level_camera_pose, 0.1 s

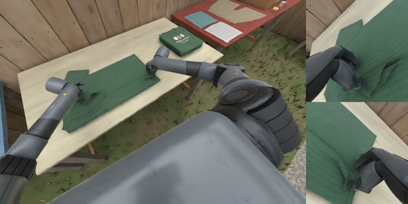R -8 623 592, 8 99 -11, -61 14 78, 36, tips 17 21 124, 26 73 125, 6 73 124, -15 73 121. L -478 621 388, 8 99 -11, 59 -14 -79, 36, tips 17 -20 124, 26 -73 125, 6 -73 125, -15 -73 121. Base. Camera 1451, 0 87 49, 100 0 0
R498656398508599489439514578036t500500500i500500500m500500500r500500500 L380655347508599489559486421036t500500500i500500500m500500500r500500500 B500500500

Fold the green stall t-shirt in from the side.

R497656400508599489439514578036t500499500r500500501 L379655349508599489559486420036
